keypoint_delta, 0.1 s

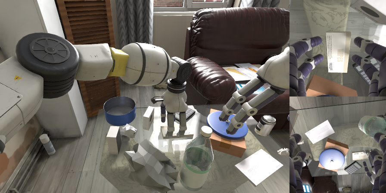R 387 346 364, 0 100 0, -100 0 1, 202, tips 29 -117 235, 29 116 235, -29 116 235, -29 -116 235. L 143 606 607, 0 100 -1, -11 0 99, 89, tips 29 57 234, 29 -57 235, -29 -57 235, -29 57 234. Camera 1082, 0 56 83, 100 0 0

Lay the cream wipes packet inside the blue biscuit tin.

R500500500t500500500i500500500m500500500r500500500 L500522499499499507500501498t500501500i500499500m500499500r500501500
